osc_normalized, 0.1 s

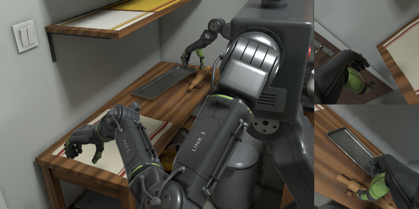R 394 -549 115, 0 1 -100, 100 -2 0, 61, tips 15 9 124, 21 85 126, 4 85 125, -12 86 122, -27 88 109. L 477 229 119, 26 -1 -96, -96 6 -26, 41, tips 15 -19 124, 21 -75 125, 4 -76 125, -12 -76 122, -27 -78 110. Base. Camera -39 849 680, 37 -81 -46, -92 -39 -5

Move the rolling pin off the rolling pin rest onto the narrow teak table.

[-0.011, -0.135, -0.022, -0.002, -0.003, 0.009, -0.28, 0.000, 0.000, 0.000, 0.000, 0.000, 0.000, 0.000, 0.000, 0.000, 0.000, 0.000, 0.000, 0.000, 0.000, 0.000, 0.001, -0.002, 0.000, 0.000, 0.000, 0.000, 0.14, 0.000, 0.000, 0.000, 0.000, 0.000, 0.000, 0.000, 0.000, 0.000, 0.000, 0.000, 0.000, 0.000, 0.000, 0.000, 0.000, 0.000, 0.000]
